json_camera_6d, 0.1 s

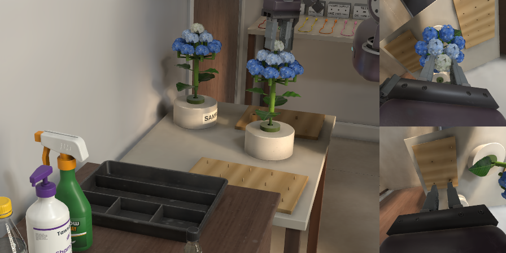R 297 -242 1889, -1 93 37, -30 35 -89, 25. L 236 -225 1681, -9 94 33, -83 11 -54, 38. Base. Camera 1446, 2 -93 -37
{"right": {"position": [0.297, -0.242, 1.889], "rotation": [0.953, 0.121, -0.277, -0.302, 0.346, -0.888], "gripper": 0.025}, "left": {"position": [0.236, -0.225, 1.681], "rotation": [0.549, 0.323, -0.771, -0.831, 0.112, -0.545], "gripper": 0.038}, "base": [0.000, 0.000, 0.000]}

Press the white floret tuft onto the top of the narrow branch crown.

{"right": {"position": [0.297, -0.242, 1.889], "rotation": [0.953, 0.120, -0.277, -0.302, 0.347, -0.888], "gripper": 0.025}, "left": {"position": [0.236, -0.222, 1.682], "rotation": [0.549, 0.325, -0.770, -0.831, 0.113, -0.544], "gripper": 0.029}, "base": [0.000, 0.000, 0.000]}
